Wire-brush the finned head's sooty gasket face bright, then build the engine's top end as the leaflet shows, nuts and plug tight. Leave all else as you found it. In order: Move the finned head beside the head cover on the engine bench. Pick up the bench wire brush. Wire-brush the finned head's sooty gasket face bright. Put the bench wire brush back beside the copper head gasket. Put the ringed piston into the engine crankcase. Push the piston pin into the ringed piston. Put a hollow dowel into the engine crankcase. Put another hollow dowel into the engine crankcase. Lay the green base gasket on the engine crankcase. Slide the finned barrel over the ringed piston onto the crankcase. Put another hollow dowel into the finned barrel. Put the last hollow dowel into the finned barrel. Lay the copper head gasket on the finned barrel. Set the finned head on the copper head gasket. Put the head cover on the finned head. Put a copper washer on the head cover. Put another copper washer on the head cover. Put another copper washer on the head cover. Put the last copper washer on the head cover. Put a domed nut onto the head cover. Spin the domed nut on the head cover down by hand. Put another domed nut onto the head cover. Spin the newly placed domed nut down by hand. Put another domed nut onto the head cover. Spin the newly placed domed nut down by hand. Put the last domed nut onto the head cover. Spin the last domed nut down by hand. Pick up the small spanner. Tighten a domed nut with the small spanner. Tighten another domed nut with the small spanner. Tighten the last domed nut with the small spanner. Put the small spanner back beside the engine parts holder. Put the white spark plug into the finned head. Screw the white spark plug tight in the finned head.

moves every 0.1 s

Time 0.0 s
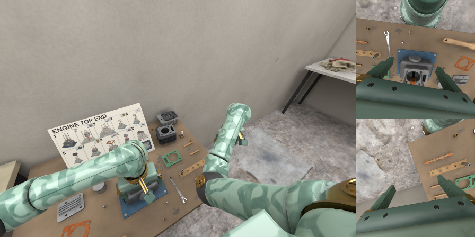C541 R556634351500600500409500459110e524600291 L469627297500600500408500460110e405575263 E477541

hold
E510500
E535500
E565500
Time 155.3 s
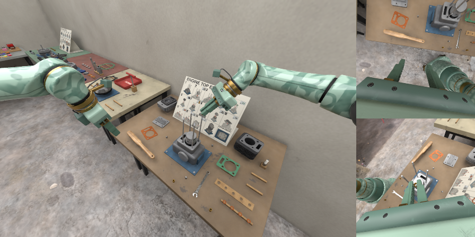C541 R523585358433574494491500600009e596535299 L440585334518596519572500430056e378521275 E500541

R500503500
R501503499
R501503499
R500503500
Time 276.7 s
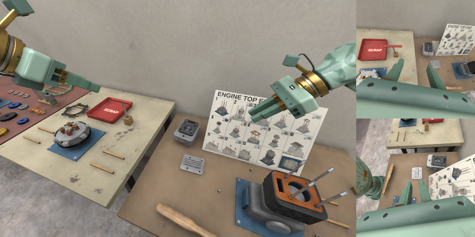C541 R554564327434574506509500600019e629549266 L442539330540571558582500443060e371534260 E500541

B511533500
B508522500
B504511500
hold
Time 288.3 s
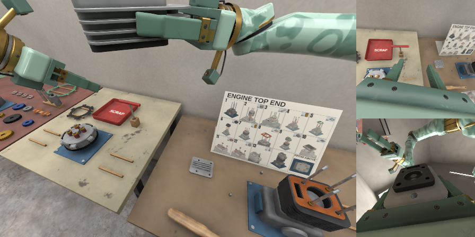C541 R483502309407487466535500406104e597510291 L442538330540571558582500443060e368534260 E500541

B500499497
B500495489
B500491477
B499486464
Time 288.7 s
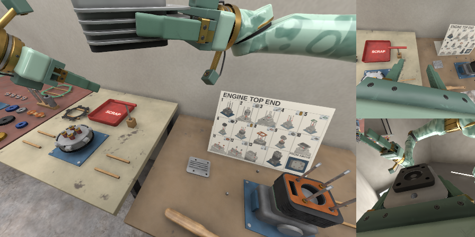C541 R483502309407487466535500406104e599510290 L442539330541571558582500443060e370534262 E500541

B499481452
B499477442
B499474434
R502497498499500501500 B498472428
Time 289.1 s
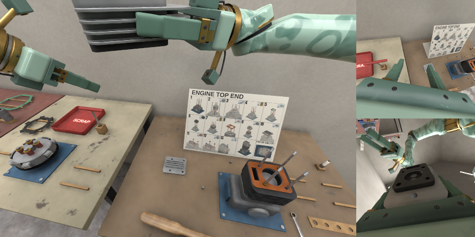C541 R483502309407486466535500406104e600510288 L442538330540571558582500443060e372534264 E500541

B497470424
B497469421
B498469421
B498469422
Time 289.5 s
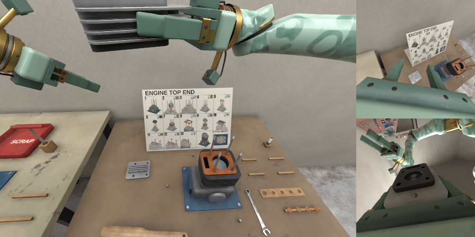C541 R483502309407486466535500406104e597510291 L442538330540571558582500443060e368534260 E500541

B498471427
B498474434
B499477442
B499481452
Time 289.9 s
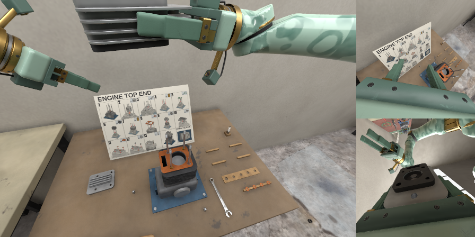C541 R483502309407486466535500406104e596510291 L442538330540571558582500443060e368534260 E500541

B499485462
B500490474
B500495487
hold
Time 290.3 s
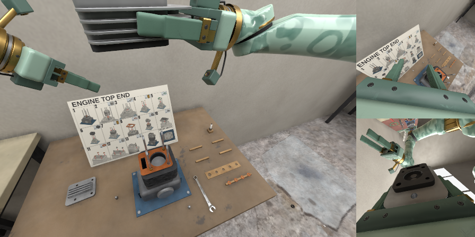C541 R483502309407486466535500406104e596510291 L442538330540571558582500443060e368534260 E500541

hold
hold
hold
R501506499
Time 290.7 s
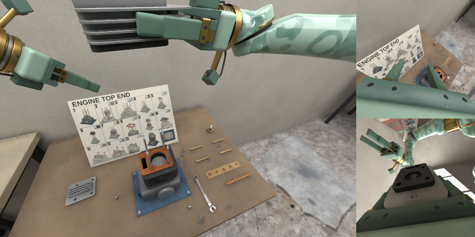C541 R483502309407486466535500406104e597510291 L442538330540571558582500443060e368534260 E500541

R499517499
R498534499
R499546500
R499553500
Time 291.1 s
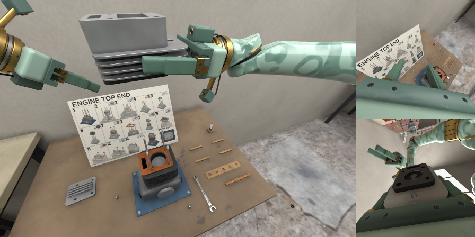C541 R483516309407486466535500406104e597519294 L442538330540571558582500443060e368534260 E500541

R499553500500499501500
R499554499
R499552499e495528506
R499546499e494525505
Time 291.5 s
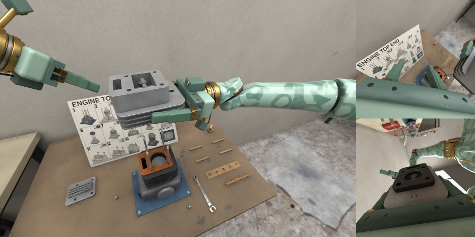C541 R482537309407486465535500406104e597532297 L442538330540571558582500443060e368534260 E500541

R499538499e496523503
R499530499
R499523499
R499515499
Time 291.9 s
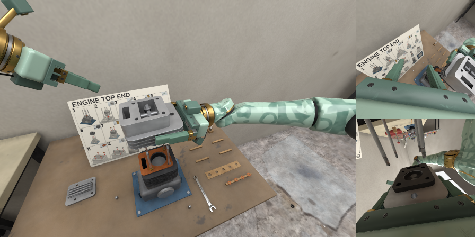C541 R482555309407486465535500406104e595541298 L442538330540571558582500443060e368534260 E500541

R499510499
R500505499
R500502498
R500499498
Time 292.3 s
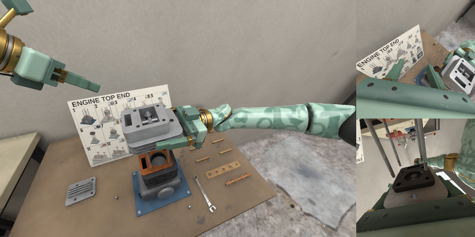C541 R482559309407486465535500406104e594543298 L442538330540571558582500443060e368534260 E500541

R500498499
hold
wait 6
R500496498
hold
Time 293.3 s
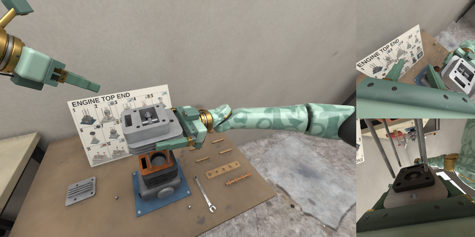C541 R482559309407486465535500406104e594543298 L442538330540571558582500443060e368534260 E500541

hold
R500497498
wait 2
R501499499
R501501500499499501500
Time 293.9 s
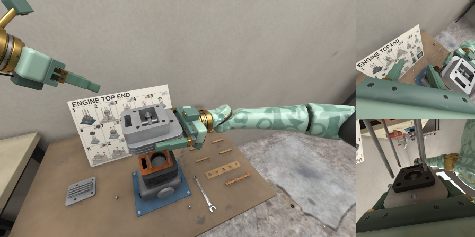C541 R482559309407486465535500406104e594543298 L442538330540571558582500443060e368534260 E500541

R501502500
R500501500499500501500
R501501499499501500500
R501501499
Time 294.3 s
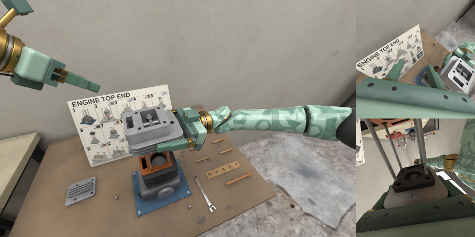C541 R482561310407486465536499407104e594544298 L442538330540571558582500443060e368534260 E500541

R501501499499500501500
R500501499
R500501499
R500501499
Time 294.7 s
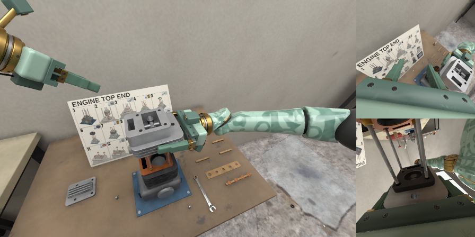C541 R482563310407486465535498407104e594545298 L442538330540571558582500443060e368534260 E500541

R500501499
R500501499
R499501499
R499501498
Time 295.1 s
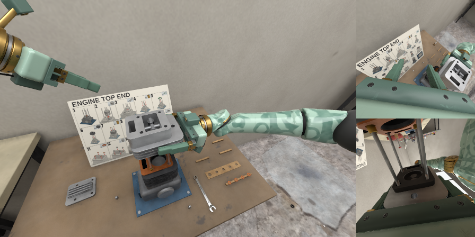C541 R482565310407486465535498407104e594546298 L442538330540571558582500443060e368534260 E500541

R500499498
hold
hold
hold
R500503499
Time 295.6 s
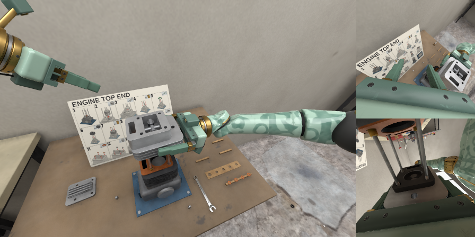C541 R482565310407486465535498407104e594547298 L442538330540571558582500443060e368534260 E500541

R500510499
R500518499
R499522499
R499524499
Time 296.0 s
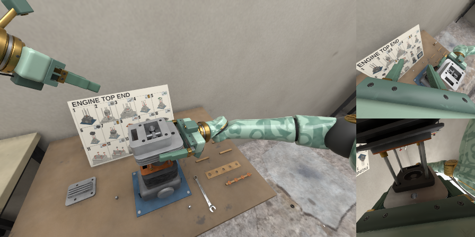C541 R482573310407486465536498407104e592552298 L442538330540571558582500443060e368534260 E500541

R500522499
R500518499
R500512498
R500507499
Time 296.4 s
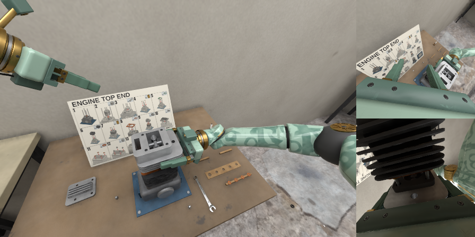C541 R482582310407486465536498407104e590557297 L442538330540571558582500443060e368534260 E500541

R500503499
hold
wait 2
R500497499
R500498499
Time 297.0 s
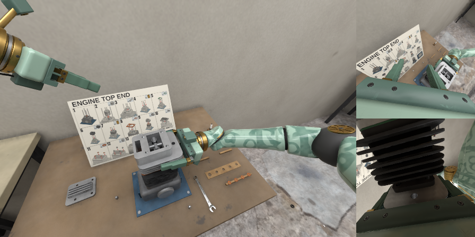C541 R482583310407486465535498407104e590558297 L442538330540571558582500443060e368534260 E500541

R500499499
R500500498
R500500498
R500500499
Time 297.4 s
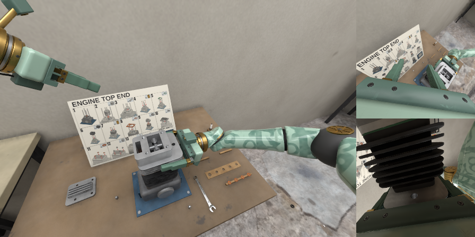C541 R482585310407486465535498407104e589559297 L442538330540571558582500443060e368534260 E500541

R499500499
R499500499
R500500499
R500500499
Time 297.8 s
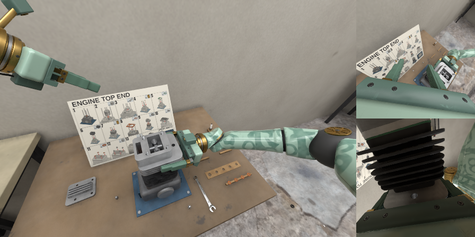C541 R482586310407486465535498406104e589559297 L442538330540571558582500443060e368534260 E500541

R500501499
R500500499
R500501499
R499502499
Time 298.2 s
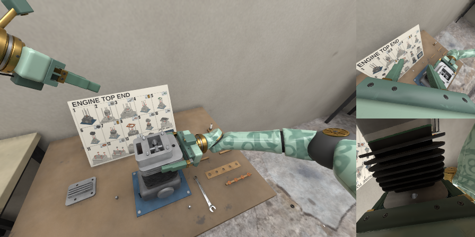C541 R482586310407485465536498407104e589560297 L442538330540571558582500443060e368534260 E500541

R499503499
R500498499500500501500
R500498499500500500500
hold
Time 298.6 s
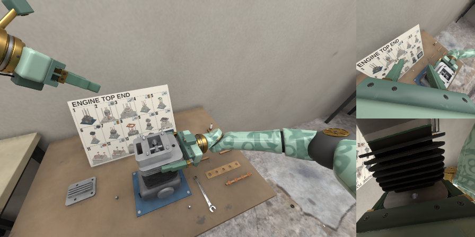C541 R482586310407485465536498407104e589560297 L442539330540571558582500443060e368534260 E500541

hold
hold
hold
R500498499500500501500
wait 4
R500500499500500499510 L493509494498502504500
L485522488495505509496
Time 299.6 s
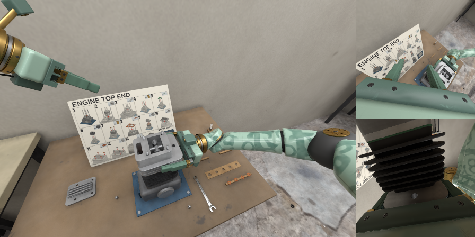C541 R482586310407486465536498407110e589560297 L441540330539572557582501442060e368534260 E500541

R500500499500500499500 L479540484493508512500
R500499499 L476555482492509514500
R503493500 L474562481491509515500
R507484502 L474562480491510514500
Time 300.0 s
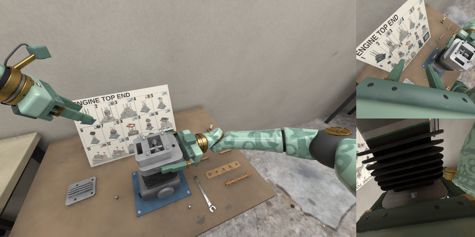C541 R483585310407486465536498407110e590559297 L431561323530585544573509432056e365537251 E500541

R512477504 L475561480491510513500
R515473505 L475562481490510513497
R519472506 L474562481490510513497
R524473507500500500485 L474562481490511512500
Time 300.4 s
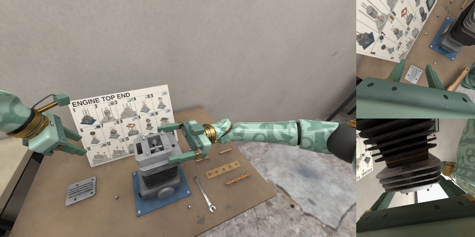C541 R489575312407487465535498406110e596552296 L421587315519594528560511420053e363540244 E500541

R535476508 L474561481490511511500
R548478510500499500464 L475559481489511511500
R558481510 L478552483490510510500
R563485510e530485478 L481545485491508508500
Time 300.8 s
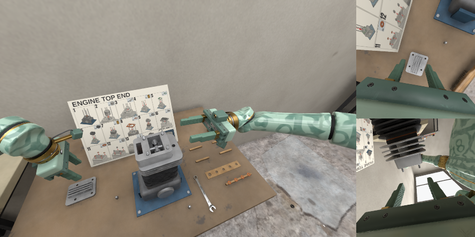C541 R507566317407487465536498407060e607545290 L411612307508599511545506411053e363545244 E500541

R564488509e527487478 L485535488493506506500
R564488509e523491479 L488527491495505505500
R565488509e520494479 L491519493496504504500
R563488508e516495482 L494513495
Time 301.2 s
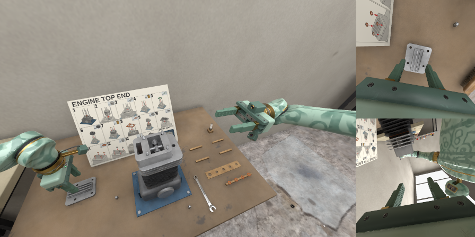C541 R534560321407487465535498407060e617541281 L405625303501600502537501407053e364548246 E500541

R553490507 L497509497499502501500
R540493505 L497505498499501501500
R524495504 L498502499
R513498502500500500500
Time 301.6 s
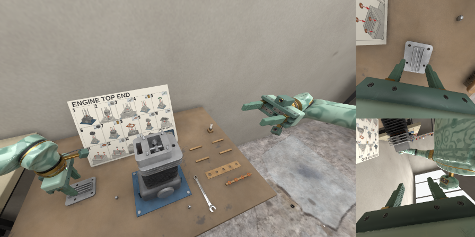C541 R552557323407487465536498407060e621540277 L404628302500600500536500407053e364548246 E500541

R505499500 L500500500
hold
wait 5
R500500500
hold
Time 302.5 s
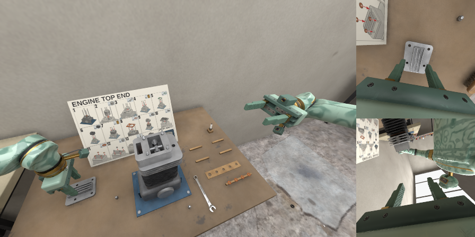C541 R553557324407487465536498407060e621540277 L404628302500600500536500407053e364548246 E500541

hold
hold
L501504499500499500500
L502509498500497500500e501499504
L502514498e502502505
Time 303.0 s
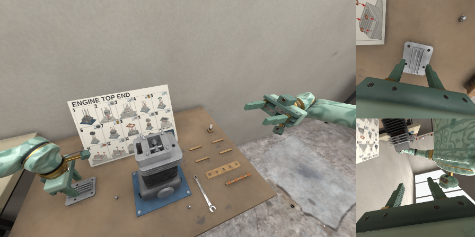C541 R553557324407487465536498407060e621540277 L404630302500600500538500408053e364549247 E500541

L501514499500498500500
L501513499
L500509500
R500500500 L500505500
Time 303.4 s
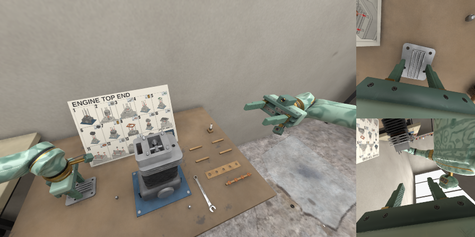C541 R553557324407487465536498407060e621540277 L405635302500600500539500408053e365551248 E500541

L500503499
hold
hold
L500499500500500500464
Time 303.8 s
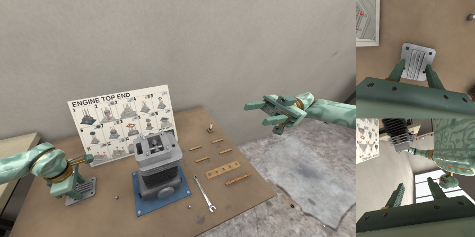C541 R553557324407487465536498407060e621540277 L405636302500600500539500408053e365551249 E500541

hold
hold
hold
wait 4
L500492500
